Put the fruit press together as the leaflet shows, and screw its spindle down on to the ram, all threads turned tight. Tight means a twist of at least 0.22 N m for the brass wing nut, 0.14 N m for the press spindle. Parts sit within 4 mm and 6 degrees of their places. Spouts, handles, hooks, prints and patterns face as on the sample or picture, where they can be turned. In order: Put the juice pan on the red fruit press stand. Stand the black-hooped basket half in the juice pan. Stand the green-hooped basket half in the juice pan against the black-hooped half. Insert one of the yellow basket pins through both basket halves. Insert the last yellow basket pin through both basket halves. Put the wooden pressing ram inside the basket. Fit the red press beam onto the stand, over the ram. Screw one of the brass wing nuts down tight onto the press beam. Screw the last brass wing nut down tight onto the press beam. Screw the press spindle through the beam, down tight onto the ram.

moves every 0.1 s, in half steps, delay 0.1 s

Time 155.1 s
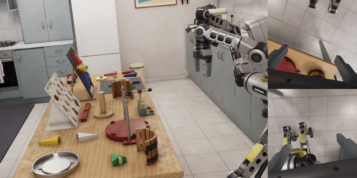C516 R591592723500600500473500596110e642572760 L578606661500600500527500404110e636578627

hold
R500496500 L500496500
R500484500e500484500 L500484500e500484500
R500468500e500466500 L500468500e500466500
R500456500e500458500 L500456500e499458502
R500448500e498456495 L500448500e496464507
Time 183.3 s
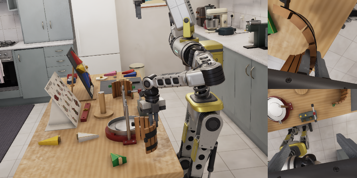C516 R502539769500600500492500600110e560518796 L509644609500600501596500529011e571582571

L498372504500496500500
L493374508500490500500
L480380521498474499500
L466392538498454499500
L453422557499434502500e422438517
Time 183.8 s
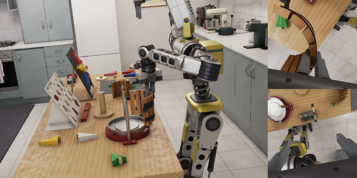C516 R502539769500600500492500600110e560518796 L505611613501600500588499548011e561575572

L446452566499420502500e420438525
L442472569499414502500e419448531
L440488572502414501500e420454539
L440492572500414500500e427454542
L440492572499412502500
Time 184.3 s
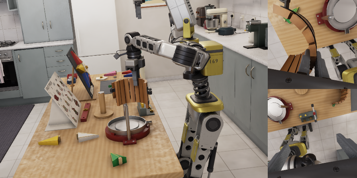C516 R502539769500600500492500600110e560519796 L490604633501600500527499596011e539560582

L443492572499412502500
L443490572499414502500
L441490571499414502500
L441490571499414502500e446464571
L443490572499412502500e450466575
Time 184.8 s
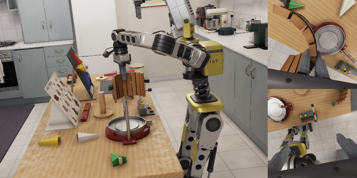C516 R502539769500600500492500600110e560519796 L473602653500600500447500585011e521551599

L443490572499412502500e454474577
L443494572500414500500e456482581
L442502569500416500500e459488585
L446526566500420500500
L453556558499426502500
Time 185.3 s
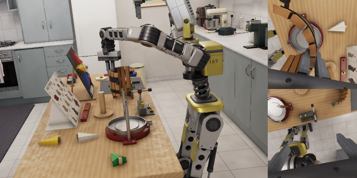C516 R502539769500600500492500600110e560519796 L459602671500600500404500526011e511546618

L466590541499448502500
L480612524500470500500
L493624510
L499624502500496500500
L503614499
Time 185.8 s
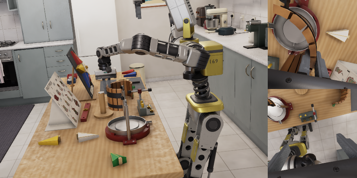C516 R502539769500600500492500600110e560519796 L452634679500600500400500491011e501560629

L503600499
L501572498
L501544498
L500520500
L502504501
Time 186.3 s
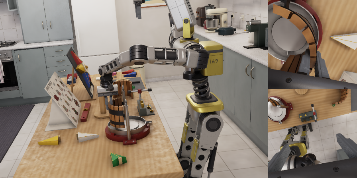C516 R502539769500600500492500600110e560519796 L453652679500600500400500491011e498569630

hold
hold
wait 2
L507508499501502498500
L513516500
L513520500
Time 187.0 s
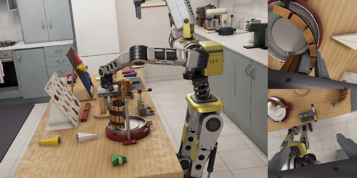C516 R502539769500600500492500600110e560519796 L454653679500600500400500492011e498570630

L511518501
L506516501
L503514499
hold
L502500501
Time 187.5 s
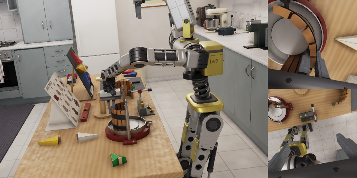C516 R502539769500600500492500600110e560519796 L455658679500600500400500492011e498572630

hold
hold
L500498500
L500500500500500500516
hold
hold
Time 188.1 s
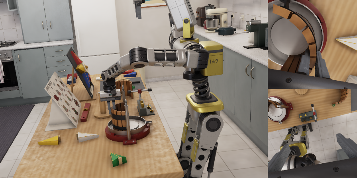C516 R502539769500600500492500600110e560519796 L456658679500600500400500492027e498572630

hold
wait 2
L500482500
L500462500
L501436498
L504414493
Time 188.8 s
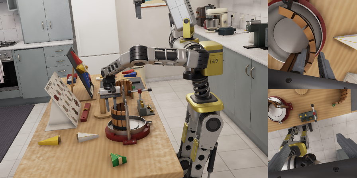C516 R502539769500600500492500600110e560519796 L456650679500600500400500492027e499567629

L512400477
L525398459
L539414437e547442434
L552438417
L557462403
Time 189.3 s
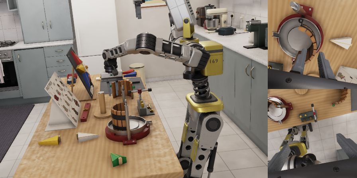C516 R502539769500600500492500600110e560519796 L464625665500600500400500492027e510552613

L561478396
L562486395
L563488396
L563488396
L562488397
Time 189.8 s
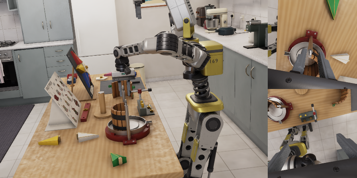C516 R502539769500600500492500600110e560519796 L481620637499600501400499492027e533554588

L555490407e586546437
L545492420
L533494443
L522496464
L510500481
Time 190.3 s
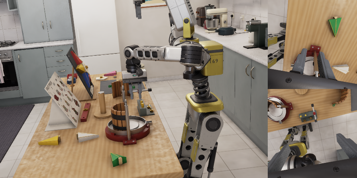C516 R503539769500600500492500600110e560519796 L492618618500600500400500492027e551563576

hold
hold
hold
hold
R500500504500502500500
R498500512499504502500
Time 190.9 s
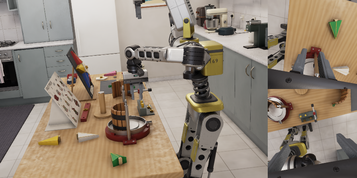C516 R502539770500600500492500600110e560519796 L492618617500600500400500492027e551564576

R497500526497508505500
R497500539496514507500e517512516
R496502554493520508500e522514519
R496504566493522510500e525520525
R498510579492526511500e528526533
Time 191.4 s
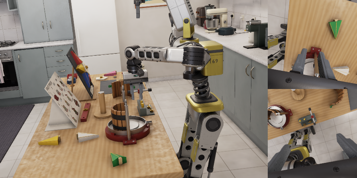C516 R502540782493600495507505600110e565523801 L492618617500600500400500492027e551564576

R499516590492530511500e530532537
R501524598490532510500e529538539
R502536606488534509500e531544539 L500500500
R505548609487534507500e530550541
R506560610487534507500e525556543
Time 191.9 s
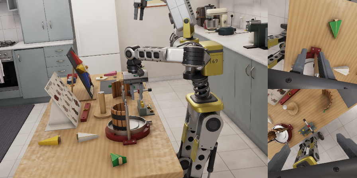C516 R502547807482598489533516593110e571531810 L492618617500600500400500492027e551564576

R506574608486534504500e520562543
R502588601487532500500
R500600593488528498500
R494610583488526496500e501572537
R488616569490522493500e492570532
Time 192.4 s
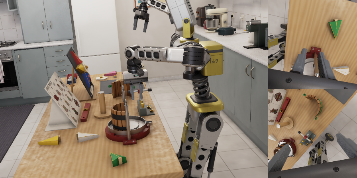C516 R502574837476595481560529574110e576553823 L492618617500600500400500492027e551564576

R482622554494518490500e482570529
R476622540495514488500e475568525
R472618526497510489500e468562521
R467612514499506488500e465554515
R463602505504502488500e459550512
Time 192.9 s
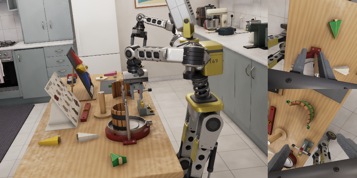C516 R497604846483596479571527565110e571568829 L492618617500600500400500492027e551564576

R460592499507500488500e457544508
R458582493508496489500e453538507
R462572491510494490500e457530504
R463558489512494491500e459520500
R465548490513494493500e461514497
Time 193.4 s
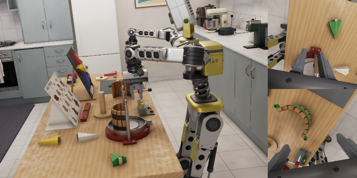C516 R485628845495599487571513569110e556580831 L492618617500600500400500492027e551564576

R466538491512494495500
R470530493512494495500
R474522493511494497500
R480516496510494499500
R484510496508496498500
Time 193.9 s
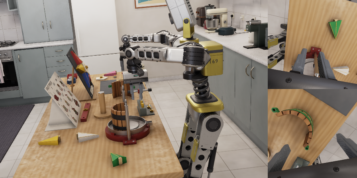C516 R477636843499600497567502574110e548583830 L492618617500600500400500492027e551564576

R490506497505496498500
R494504499e496496500
Re500494500
R500500500
hold
